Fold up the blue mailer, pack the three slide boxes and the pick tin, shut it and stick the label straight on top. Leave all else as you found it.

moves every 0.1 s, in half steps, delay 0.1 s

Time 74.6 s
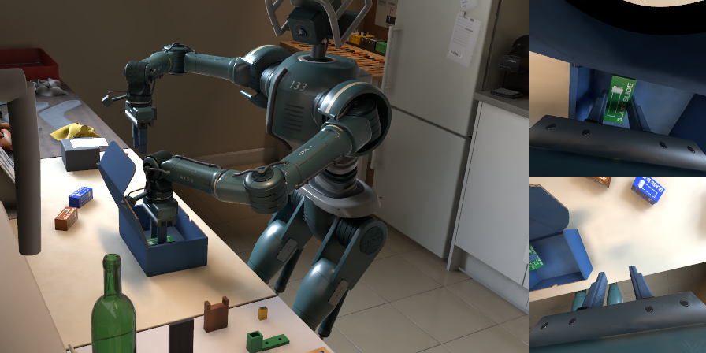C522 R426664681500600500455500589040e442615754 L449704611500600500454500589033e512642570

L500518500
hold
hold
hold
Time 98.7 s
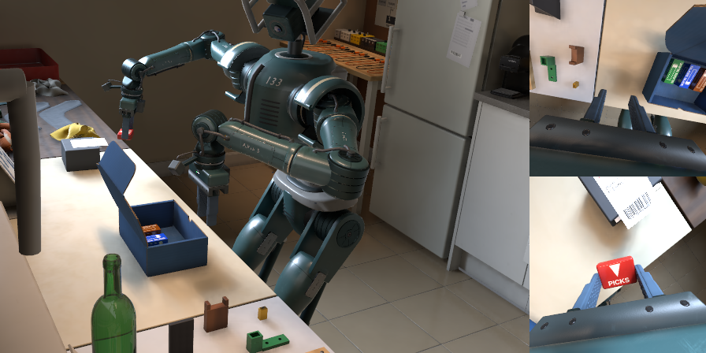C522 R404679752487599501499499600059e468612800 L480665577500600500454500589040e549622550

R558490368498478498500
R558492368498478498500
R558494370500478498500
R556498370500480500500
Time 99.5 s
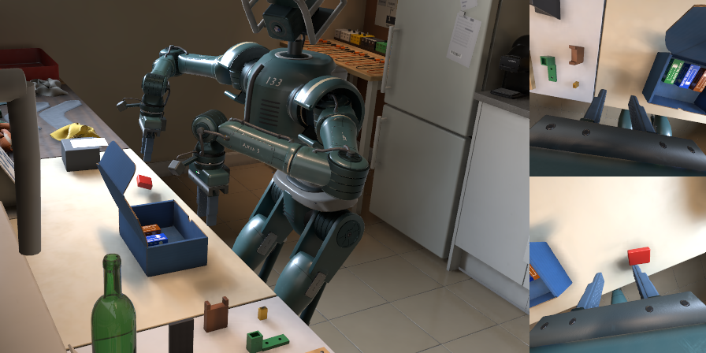C522 R428677698488599497470500595051e437622778 L480665577500600500454500589040e549622550

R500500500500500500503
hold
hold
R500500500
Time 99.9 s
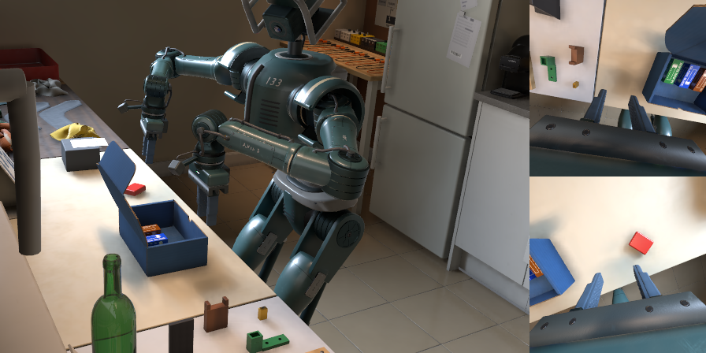C522 R428677697488599497470499595054e435623774 L480665577500600500454500589040e549622550

hold
R500500502500500500540
R481504525500520496540
R456508555500548492533
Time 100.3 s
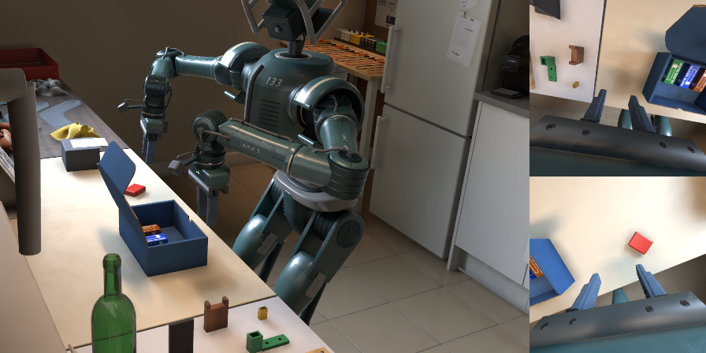C522 R428677698488599497470499595063e435623775 L480665577500600500454500589040e549622550

R444518572498566490500
R448530568498570488500
R465544547500568488500
R485556522500568490500
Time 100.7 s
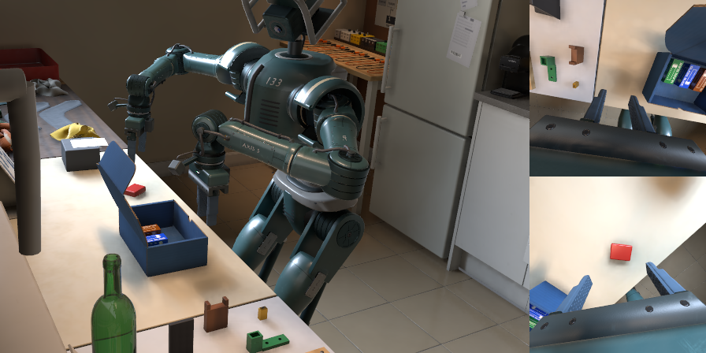C522 R417682711496600499518501598096e442622783 L480665577500600500454500589040e550622550

R498544504500548494500
R500520500500522498500
R500502500500504500500
hold
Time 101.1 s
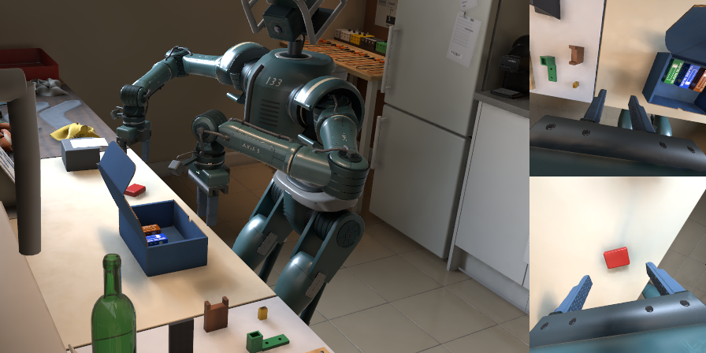C522 R416689713500600500545500589096e442624783 L480665577500600500454500589040e550622550

hold
hold
R500538498500498500484
R500574498
R502586498500498500500
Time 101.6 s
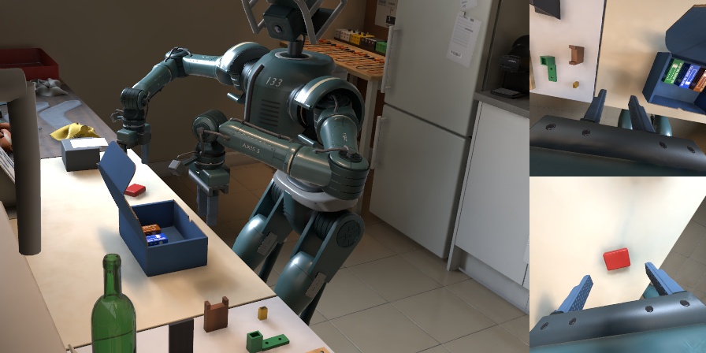C522 R416692713500600500544500590093e442624782 L480665577500600500454500589040e549622550

R502574500500498500500
R500560500500498500500
R500544500
R500522500
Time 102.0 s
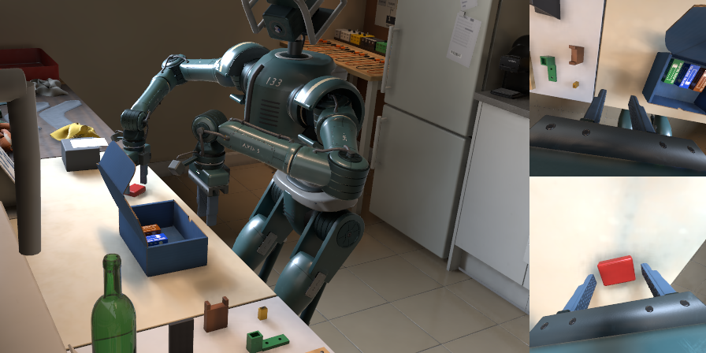C522 R416708712500600500543500590080e440630780 L480665577500600500454500589040e549622550

R500506500
R500500500
R500500500500500500473
hold
hold
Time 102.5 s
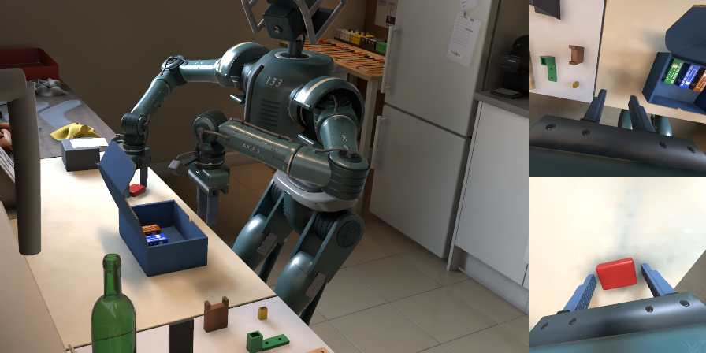C522 R416711712500600500543500590077e440631779 L480665577500600500454500589040e549622550

hold
hold
hold
R500500500500500500492
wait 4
R500438500
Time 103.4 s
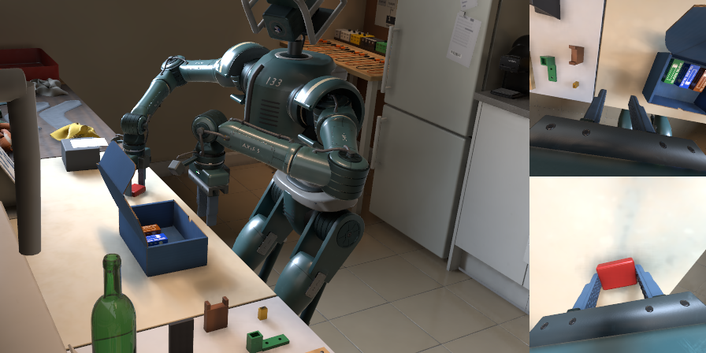C522 R416711712500600500543500590059e440631779 L480665577500600500454500589040e549622550

R502380494500498500500e507456518
R513362470500482500500
R530382439500466498500
R547414407500456498500
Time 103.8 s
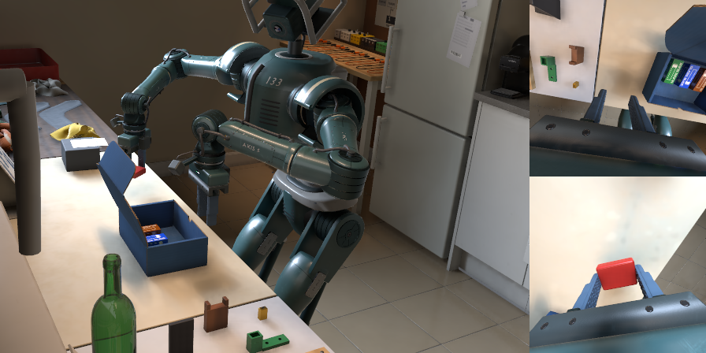C522 R416695712500600500541500591059e440624781 L480665577500600500454500589040e549622550

R560446382500450500500
R566470370500448500500
R568484366500446500500e436514364
R568494366500448500500
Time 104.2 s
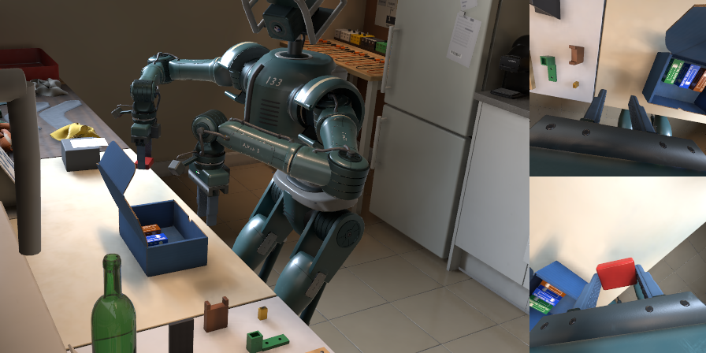C522 R429678687500600500504500600059e428627763 L480665577500600500454500589040e549622550

R568500366498448500500
R568506368498448498500
R566516368498452500500
R564534372498470500500
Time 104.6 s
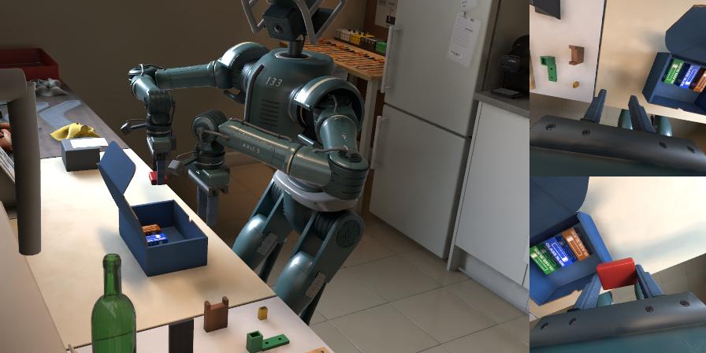C522 R442678663500600501471500596059e420630730 L480665577500600500454500589040e549622550

R560556384498488500500
R540594425
R517622465
R504608494
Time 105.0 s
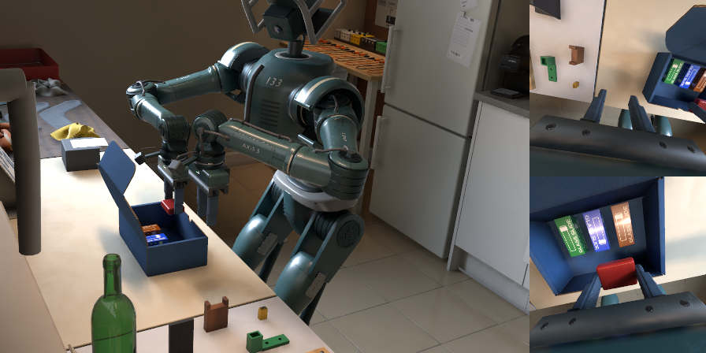C522 R455690636500600501453499588059e425636705 L480665577500600500454500589040e549622550

R498576502
R498548502
R498532502
R500518502
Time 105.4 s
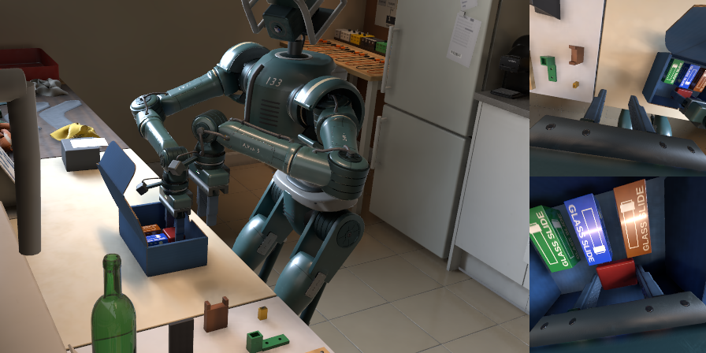C522 R456707635500600500454500589059e428644705 L480665577500600500454500589040e549622550

hold
hold
hold
R500500500500500500510 L480496495506516508500
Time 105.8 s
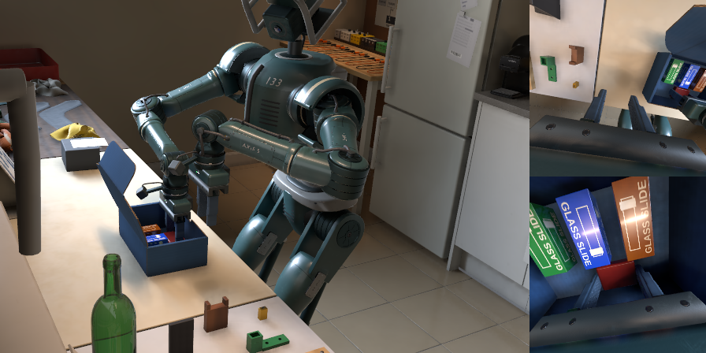C522 R456710636500600500454500589059e428645705 L480665577500600500454500589040e550622550

R500490500 L462490489512530516496
R498446498 L454488487517536520500
R496398500 L454488487517536520500
R492374510 L454488489517536520500
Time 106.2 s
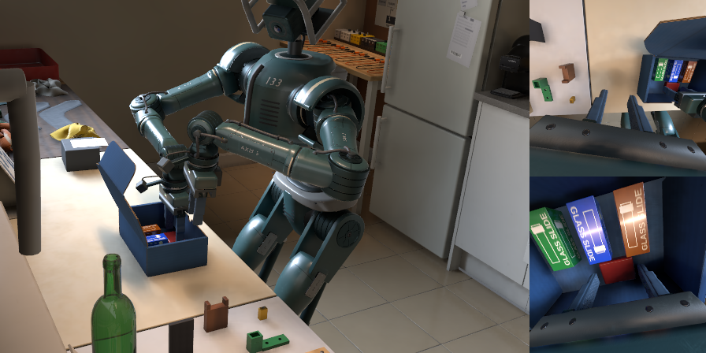C522 R455702635500600500454500589069e428643705 L473663575491599511474487596036e550623550

R483378523 L456490489515536520500
R467392545 L456490489515536520500
R454410565502504496467 L458488489517536520500
R446428582503530482500 L458488491517538520500
